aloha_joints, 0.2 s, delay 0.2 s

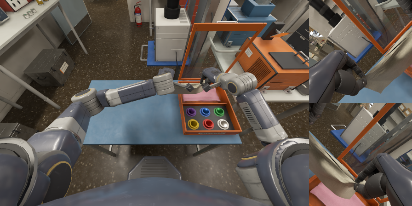R joints 74 51 -79 109 41 -58 10, 534 -266 190, 29 0 -96, 93 25 28, 0, tips 14 34 125, 17 47 124, 7 45 62, -10 43 56, -22 42 51. L joints 6 61 -78 93 12 -82 63, 531 -74 189, 27 1 -96, -94 24 -26, 0, tips 15 -39 123, 17 -53 124, 7 -45 63, -11 -43 56, -22 -42 51. Torso joints 618. Base. Head 0 58. Camera 103 -2 664, 53 0 -85, 0 -100 0
[0.108, 1.066, -1.356, 1.618, 0.213, -1.436, 1.099, 0.00, 0.015, -0.039, 0.123, 0.017, -0.053, 0.124, 0.007, -0.045, 0.063, -0.011, -0.043, 0.056, -0.022, -0.042, 0.051, 1.298, 0.890, -1.387, 1.902, 0.723, -1.011, 0.177, 0.00, 0.014, 0.034, 0.125, 0.017, 0.047, 0.124, 0.007, 0.045, 0.062, -0.010, 0.043, 0.056, -0.022, 0.042, 0.051, 0.618, 0.000, 0.000, 0.000, 0.001, 1.011]

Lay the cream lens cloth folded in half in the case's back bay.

[-0.209, 1.152, -1.332, 1.213, 0.101, -1.277, 1.207, 0.00, 0.017, -0.052, 0.118, 0.019, -0.042, 0.119, 0.007, -0.044, 0.063, -0.011, -0.043, 0.056, -0.021, -0.041, 0.052, 1.359, 0.953, -1.347, 1.630, 1.003, -0.740, -0.169, 0.00, 0.017, 0.056, 0.118, 0.020, 0.032, 0.117, 0.007, 0.045, 0.063, -0.011, 0.043, 0.056, -0.021, 0.041, 0.052, 0.618, 0.000, 0.000, 0.000, 0.000, 1.011]
